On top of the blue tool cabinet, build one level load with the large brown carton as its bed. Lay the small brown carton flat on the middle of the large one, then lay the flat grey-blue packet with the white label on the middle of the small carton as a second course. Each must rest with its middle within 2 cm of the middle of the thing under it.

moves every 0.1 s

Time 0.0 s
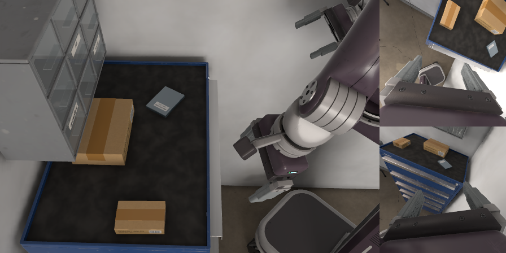C551 R583655459411543483465460585094e627562475 L531638335469594514480479596094e583533360

R501499501 L501499501
L496505501499500502500
L486514502498501506500
R501500500 L474523504496502510500
L466532505495503513500
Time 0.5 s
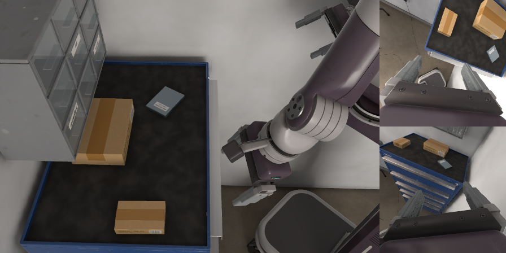C551 R583655459411543483465460585094e627562475 L522646336460591511484481597094e578536357

L462537504494503514500
L462538504493503515500
L462537504493503516500
L463536505493502516500
L464535505492502516500
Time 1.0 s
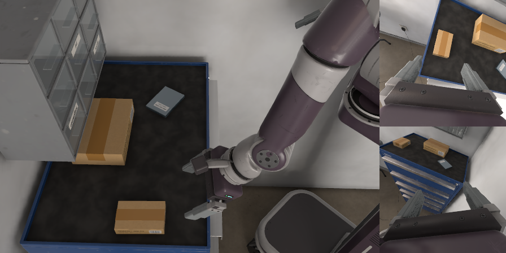C551 R583655459411543483465460585094e627562475 L501667338438578504494490599094e561555351

L463536504492502516500
L466533504494502515500
L472527504495502513500
L479520503495501510500
L486513503497501507500
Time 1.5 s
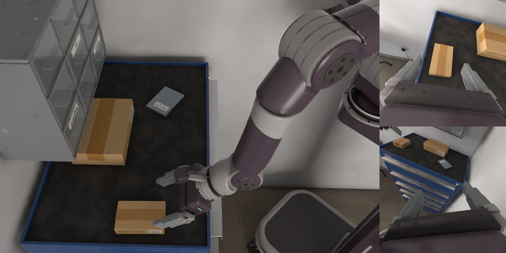C551 R583655459411543483465460584094e627562475 L485682340423564499499499600094e549579350

L492507502498501505500
hold
hold
hold
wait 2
L502498500
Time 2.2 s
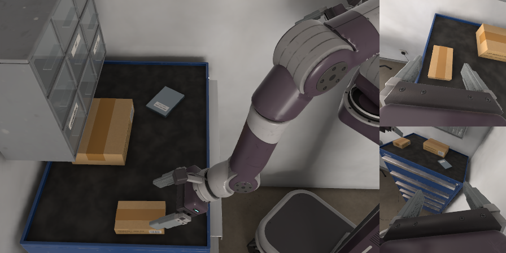C551 R583655459411543483465460585094e627562475 L483684340421561499499500600094e547582350

hold
Le512503507
Re499500500 Le512504506
hold
L500501501
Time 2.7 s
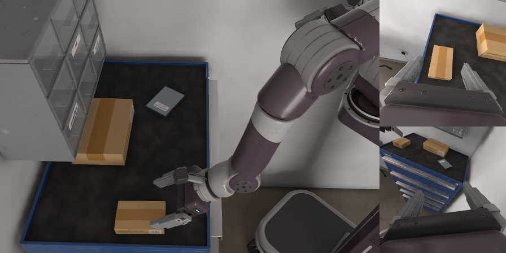C551 R583655459411543483465460585094e627562475 L483684340421561499499500600094e551583352

L496510501
L491522501500499500500
L485532501
L482536502500499501500
L485529502
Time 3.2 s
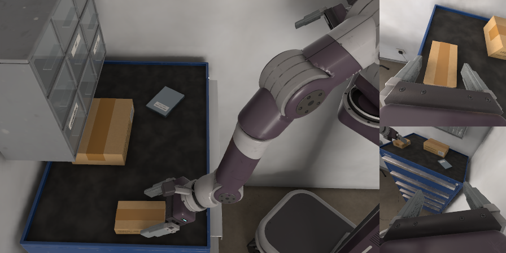C551 R583655459411543483465460584094e627562475 L476699340421561499498500600094e545597352

L491519501
L495510500
L498505500
hold
hold
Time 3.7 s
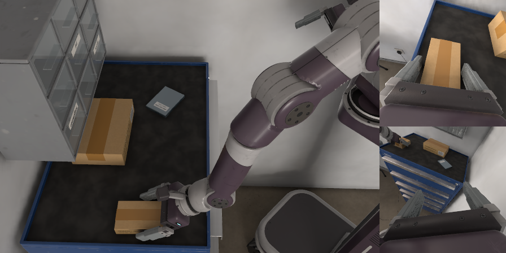C551 R583655459411543483465460585094e627562475 L473703340421561498498500600094e542604352

L501499500500500500469
hold
hold
hold
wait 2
L499491505
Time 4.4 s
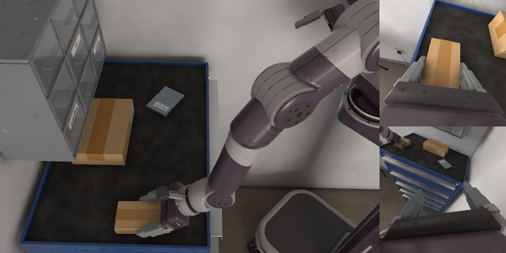C551 R583655459411543483465460585094e627562475 L473703341421561498498500600077e542604352

L496483510
L492476519500500499500
L489473527500501498500
L485471534500502498500
L482471539501502498500
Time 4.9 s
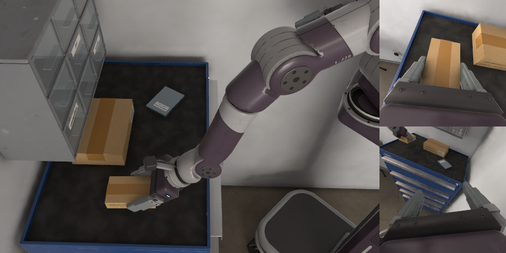C551 R583655459411543483465460585094e627562475 L466690354422563499499500600077e541593361

L480475543501502498500
L479479545500502498500
L479485545500502498500
L481489545500502498500
L484492541
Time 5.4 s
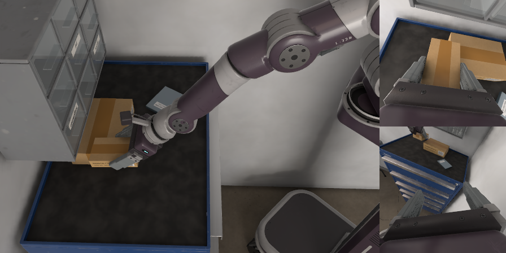C551 R583655459411543483465460585094e627562475 L454683377426567502503500600077e546594376

L486495536
L487497533
L489499527500500502500
L489501523500500503500
L491502521500500504500
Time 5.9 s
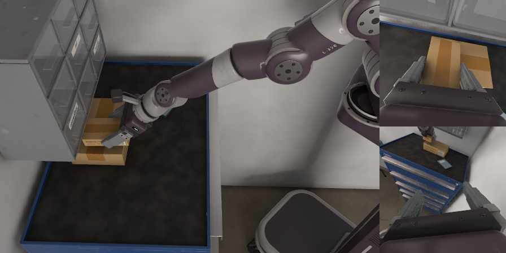C551 R583655459411543483465460585094e627562475 L446683393425566502503500600077e550609384

L491501521500499505500
L490501524501499505500
L488503527501500504500
L489503525500500502500e486507514
L492501520500500501500e487502512
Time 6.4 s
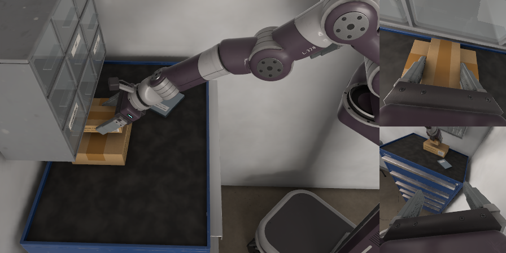C551 R583655459411543483465460585094e627562475 L439685405421561501501500600077e544614391

L496499512e492500507
Le497500502
hold
hold
hold
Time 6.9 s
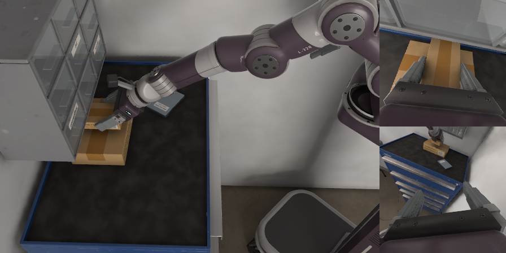C551 R583655459411543483465460585094e627562475 L438685407421561501502500600077e543613393

hold
L502499500500500501500
L501501500
L501503499
L501503499
L501502499e496500501
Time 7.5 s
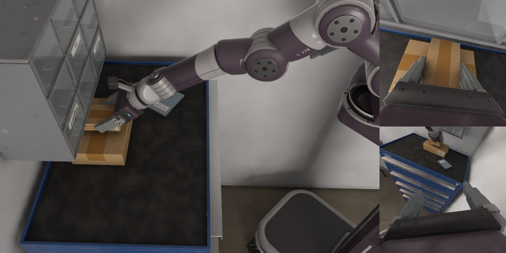C551 R583655459411543483465460585094e627562475 L438687407421561501502500600077e543616393

L501503499e495499501
L501503499e496501501
L501503499e497503500
L501502499e498503500
L502502499e499505501
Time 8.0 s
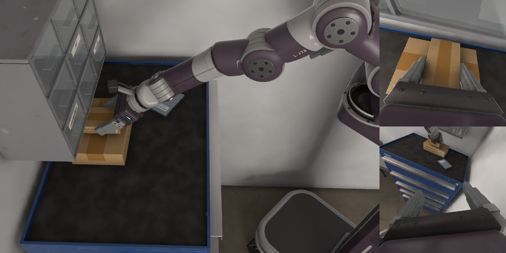C551 R583655459411543483465460585094e627562475 L438689407421561501502500600077e541616393

L502502500
L502502500
L502498500
hold
hold
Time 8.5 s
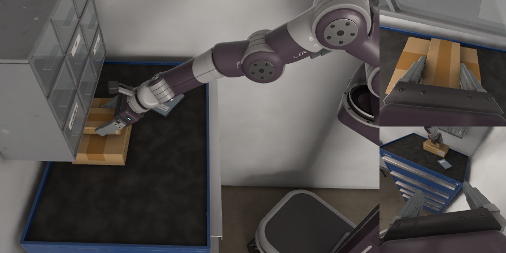C551 R583655459411543483465460585094e627562475 L438690406421561501502500600077e541617393

hold
hold
hold
L501499500500500500517
hold
hold
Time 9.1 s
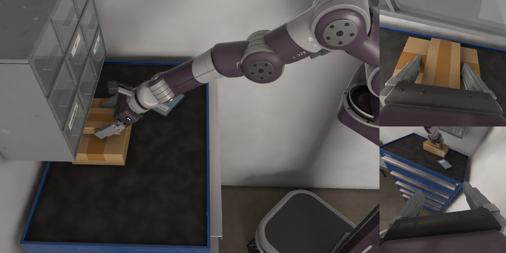C551 R583655459411543483465460585094e627562475 L438690406421561501502500600094e541617393

hold
L502497500
L508492500500499500500
L517485501
L528480505500496500500
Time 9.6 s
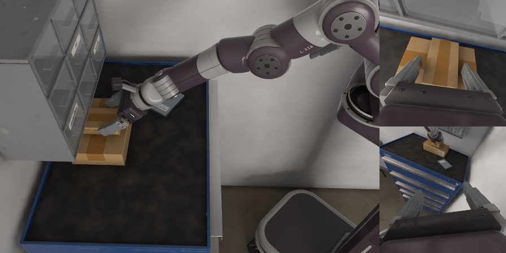C551 R583655459411543483465460585094e627562475 L442686407421561500500500600094e544614393

L538477510500491499500
L539483517501487499500
L536492521501484499500
L532500523500482498500
L530503523500482497500
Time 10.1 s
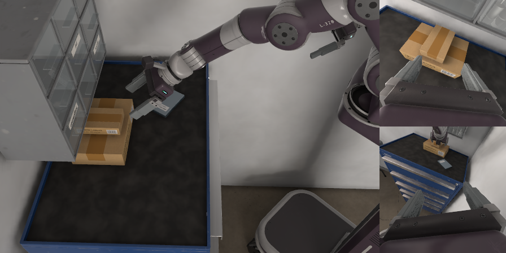C551 R583655459411543483465460585094e627562475 L460680417424562480474499596094e553603403

Re501500500 L530504523501482498500e497489534
L531503523501482498500e499494534
L531502523500481498500e502503531
L531504523500482498500
L531503524501482498500
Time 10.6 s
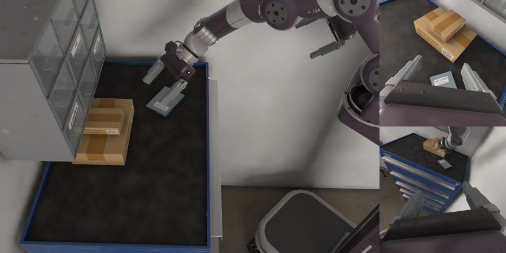C551 R583655459411543484465460585094e628562474 L475682430436564457444499583094e554602419

L531503524501482498500
L531503524501482499500
L531504523500482499500
L528503521500484498500
L524502517501486498500
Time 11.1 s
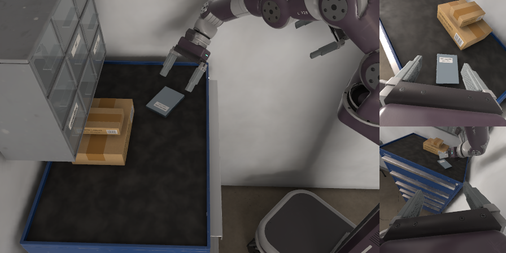C551 R583655459411543483465460585094e628562474 L490684442454566440421500561094e556610432

L519502513501490499500
L513501508500493499500
L508500504
hold
hold
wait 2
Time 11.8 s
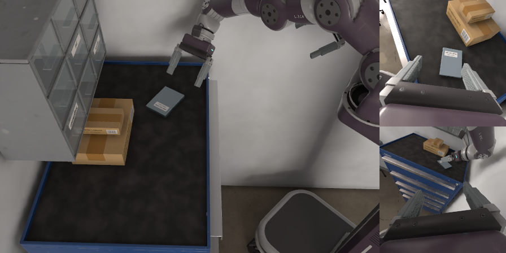C551 R583655459411543483465460585094e628562474 L495685446460566437416501554094e557614435

hold
L500499499
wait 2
L494506497500502501500
L487514496499504502500
L481521495498506503500e493523499
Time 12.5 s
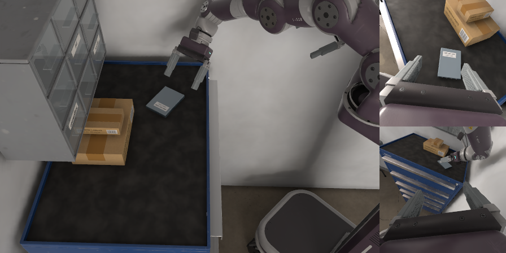C551 R583655459411543483465460585094e628562474 L492688445458565437417500556094e556618435

Re496501503 L477525494497507503500e492527499
L479523494497507503500
L483518496498506503500
L490516500499504502500
L495512504
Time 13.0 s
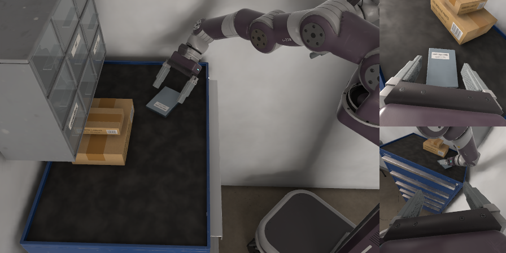C551 R583655459411543483465460585094e627562475 L482699443449561439423500564094e553631434

Re499500500 L500510504e499516503
L502509503
L502506501
L501503500
L501501500
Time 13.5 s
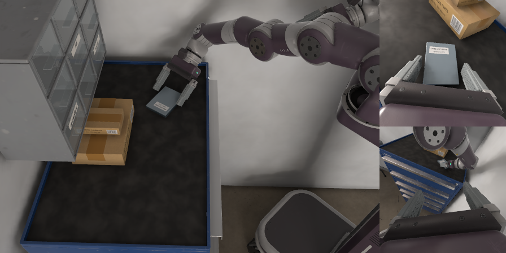C551 R583655459411543483465460585094e627562475 L481703445449561439423499564094e553637434

hold
hold
L502499498500500500472e499496501
Le499496501
L501499499
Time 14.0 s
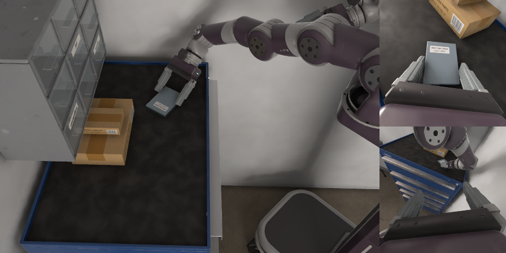C551 R583655459411543483465460585094e626562475 L481704444449561439423500564081e553637435

hold
hold
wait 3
L502499499
hold
hold
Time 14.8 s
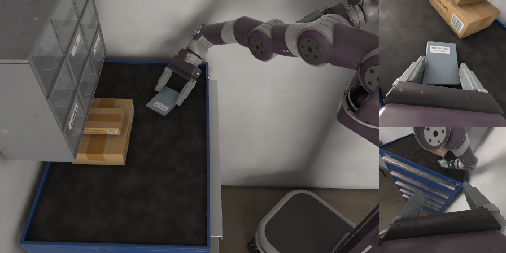C551 R583655459411543483465460585094e626562475 L482704445449561439423500564081e553637435

hold
L500494498
L500489497
L502485495
L503483492500500500500e496468503
L501478487500503500500
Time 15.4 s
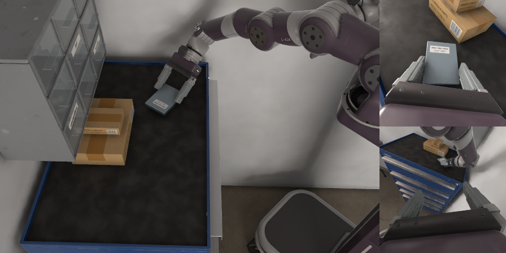C551 R583655459411543483465460585094e626562475 L482699443448560440424499565081e552627435

Re504500497 L497473482500506500500
L494467476500508500500
L492462473500510500500
L488464471499512500500
L482470472499514500500
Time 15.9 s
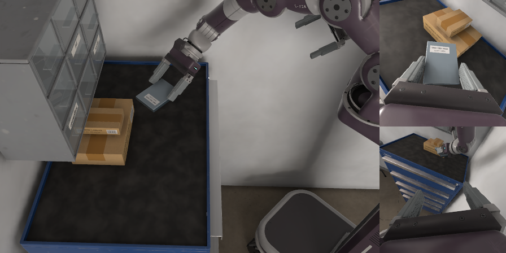C551 R583655459411543483465460585094e627562475 L478682431438561450437499577081e550598427

L475480474499515500500
L471490477500516500500
L468497480500517500500
L468499482500517501500
L468500482500517501500
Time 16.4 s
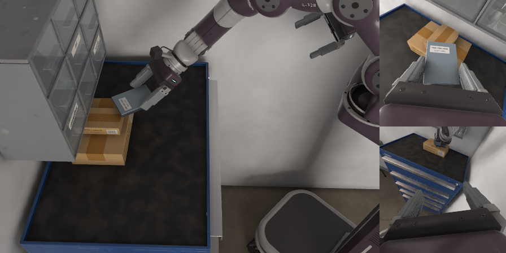C551 R583655459411543483465460585094e627562475 L462678419426561470462500593080e545591413

L468500482500517501500
L468501482500517501500
L469500483500517501500
L474500485500515501500
L479499487501512501500
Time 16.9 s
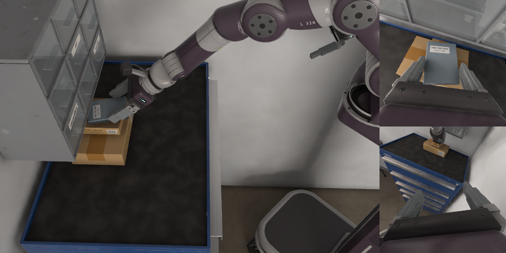C551 R583655459411543483465460585094e627562475 L445679409421561493492500600080e540596399

L485499491501509500500
L490499494500506500500
L495498497
hold
L501498500500500501500
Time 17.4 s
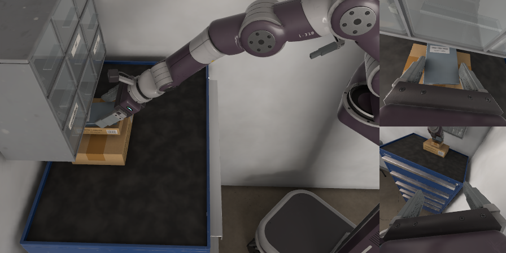C551 R583655459411543483465460585094e627562475 L440680406421561501501499600080e538600394

hold
hold
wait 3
L502498501
hold
hold
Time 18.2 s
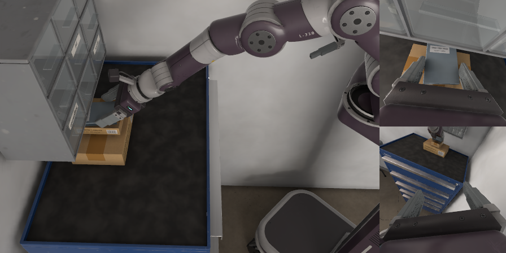C551 R583655459411543483465460585094e627562475 L440679407420560501501499600080e539600394

hold
L502499500500501500500
L502501500500503500500
L502502500500504500500
L503502500500504500500
L503501500500504501500
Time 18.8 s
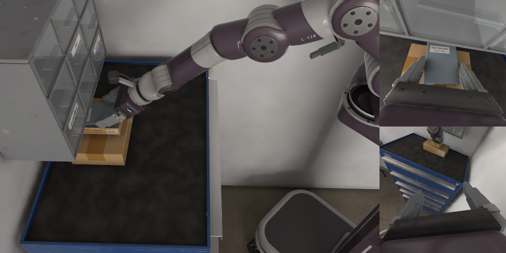C551 R583655459411543483465460585094e627562475 L440681407421561505506500600080e540603392

L502502500500504501500
L502502500500504500500
L502502500500504500500
L503502500500503500500
L502502500
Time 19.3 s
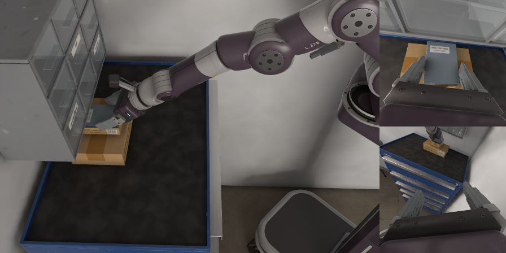C551 R583655459411543483465460585094e627562475 L441683407421561511513500599080e543609390

L502502500
L502502500
L501499500
L502498500
hold
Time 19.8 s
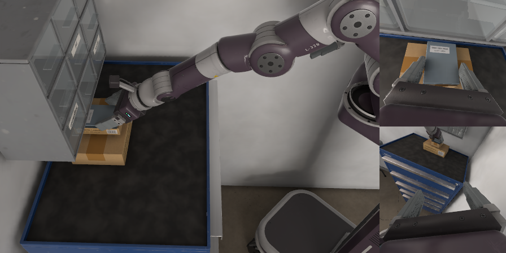C551 R583655459411543483465460585094e627562475 L441683407421561511513499599080e543609390

hold
hold
hold
L501499499500500500514
hold
hold
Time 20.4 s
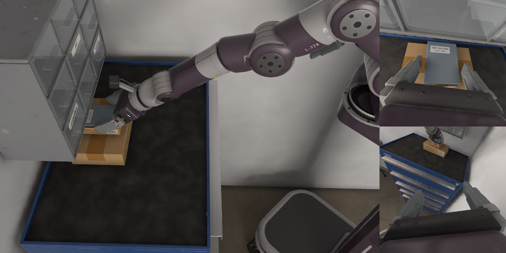C551 R583655459411543483465460585094e627562475 L441683406421561511513499599094e543610390

L502498500
hold
L507493499
L514487498
L523479497
L530472495
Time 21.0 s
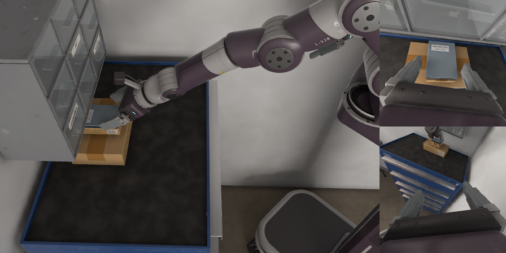C551 R583655459411543483465460585094e627562475 L446678406421561511513499599094e549604389

L534468494
L535469494
L533474495
L528479495
L522486496
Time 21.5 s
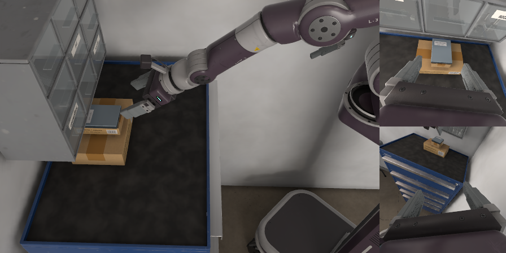C551 R583655459411543483465460585094e627562475 L463664404421560511513500599094e562586387

L515488497
L509493498
hold
hold
hold
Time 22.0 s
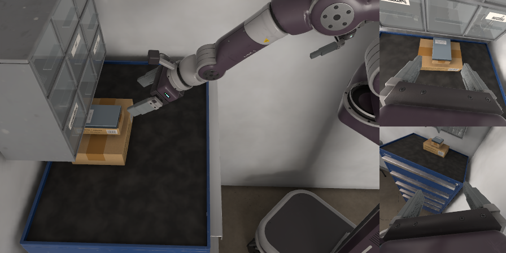C551 R583655459411543483465460585094e627562475 L467661403421561511513499599094e565581386

hold
hold
hold
hold
hold
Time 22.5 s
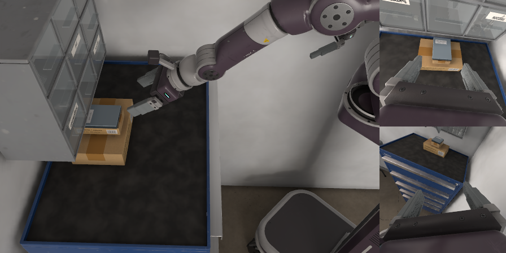C551 R583655459411543483465460585094e627562475 L467661403421561511513499599094e565581386

hold
hold
hold
hold
hold
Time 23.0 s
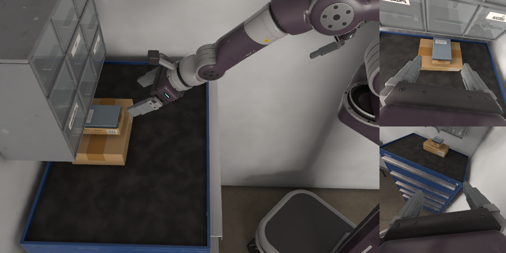C551 R583655459411543483465460585094e627562475 L467661403421561511513499599094e565581386

done
